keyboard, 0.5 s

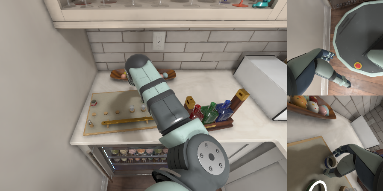R 73 618 603, 1 100 0, 94 -1 35, 52, tips 13 7 105, 20 71 106, 5 72 106, -9 34 55. L -96 1081 -247, 48 79 -37, 63 -61 -49, 81, tips 13 10 103, 18 -89 104, 3 -89 105, -11 -90 102. Base. Head -52 45. Camera 1562, 0 71 70, 100 0 0

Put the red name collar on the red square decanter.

R> a4 r43 s1 q1 z4 thumb 0 -1 0 index 0 1 0 middle 0 2 0
